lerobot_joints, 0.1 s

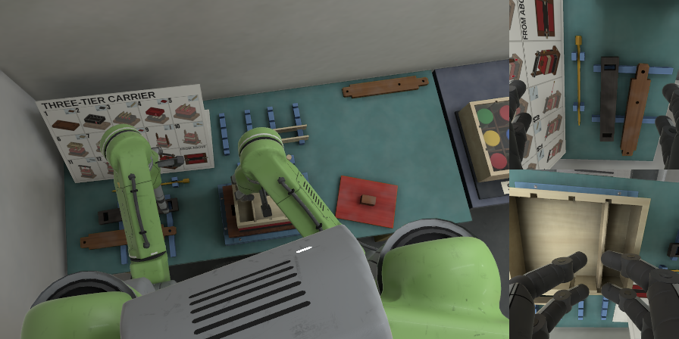R joints -33 -52 87 76 58 -141 -6, 327 -26 219, 0 5 -100, -8 100 5, 13, tips 18 -14 146, 18 15 147, -18 15 147, -18 -13 145. L joints 2 -35 62 85 59 -147 57, 391 210 173, 0 0 -100, -100 0 0, 126, tips 18 74 147, 18 -74 147, -18 -74 147, -18 74 147. Torso joints 827. Base. Camera 94 4 1235, 26 -3 -96, -15 -99 -1
{"right_j1.pos": -32.7, "right_j2.pos": -51.7, "right_j3.pos": 87.4, "right_j4.pos": 75.5, "right_j5.pos": 57.8, "right_j6.pos": -141.5, "right_j7.pos": -6.1, "right_grip.pos": 10, "right_thumb_x.pos": 18.4, "right_thumb_y.pos": -13.8, "right_thumb_z.pos": 145.8, "right_index_x.pos": 18.4, "right_index_y.pos": 14.9, "right_index_z.pos": 146.6, "right_middle_x.pos": -18.4, "right_middle_y.pos": 14.8, "right_middle_z.pos": 146.5, "right_ring_x.pos": -18.4, "right_ring_y.pos": -13.3, "right_ring_z.pos": 145.5, "left_j1.pos": 2.1, "left_j2.pos": -34.7, "left_j3.pos": 62.3, "left_j4.pos": 84.6, "left_j5.pos": 59.0, "left_j6.pos": -146.7, "left_j7.pos": 57.1, "left_grip.pos": 100, "left_thumb_x.pos": 18.4, "left_thumb_y.pos": 74.0, "left_thumb_z.pos": 146.6, "left_index_x.pos": 18.4, "left_index_y.pos": -74.0, "left_index_z.pos": 146.6, "left_middle_x.pos": -18.4, "left_middle_y.pos": -74.0, "left_middle_z.pos": 146.6, "left_ring_x.pos": -18.4, "left_ring_y.pos": 74.1, "left_ring_z.pos": 146.6, "t1.pos": 827.1, "forward.pos": 0.0, "left.pos": 0.0, "turn_left.pos": 0.0}

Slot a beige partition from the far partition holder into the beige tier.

{"right_j1.pos": -26.9, "right_j2.pos": -43.9, "right_j3.pos": 86.2, "right_j4.pos": 70.2, "right_j5.pos": 60.8, "right_j6.pos": -147.1, "right_j7.pos": -20.1, "right_grip.pos": 13, "right_thumb_x.pos": 18.4, "right_thumb_y.pos": -15.5, "right_thumb_z.pos": 146.2, "right_index_x.pos": 18.4, "right_index_y.pos": 16.4, "right_index_z.pos": 146.5, "right_middle_x.pos": -18.4, "right_middle_y.pos": 16.3, "right_middle_z.pos": 146.5, "right_ring_x.pos": -18.4, "right_ring_y.pos": -16.5, "right_ring_z.pos": 146.4, "left_j1.pos": 2.1, "left_j2.pos": -34.7, "left_j3.pos": 62.4, "left_j4.pos": 84.6, "left_j5.pos": 59.1, "left_j6.pos": -146.7, "left_j7.pos": 57.2, "left_grip.pos": 100, "left_thumb_x.pos": 18.4, "left_thumb_y.pos": 74.0, "left_thumb_z.pos": 146.6, "left_index_x.pos": 18.4, "left_index_y.pos": -74.1, "left_index_z.pos": 146.5, "left_middle_x.pos": -18.4, "left_middle_y.pos": -74.1, "left_middle_z.pos": 146.5, "left_ring_x.pos": -18.4, "left_ring_y.pos": 74.1, "left_ring_z.pos": 146.5, "t1.pos": 827.1, "forward.pos": 0.0, "left.pos": 0.0, "turn_left.pos": 0.0}
